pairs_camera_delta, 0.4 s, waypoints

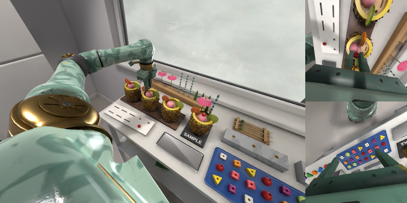R 352 244 203, 0 73 68, -62 -53 57, 110. L -25 -83 666, 4 71 70, 58 -59 56, 17. Base. Head 52 42. Camera 569, 0 -74 -68

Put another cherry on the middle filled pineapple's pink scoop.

R: position x=+0 y=+0 z=+0 | L: position x=+0 y=+17 z=+15 rotation rx=+0.0 ry=+0.3 rz=+0.3 grip=+15 | base forward=+0 left=+0 turn_left=+0.0 | head pan=-0.1 tilt=+0.0
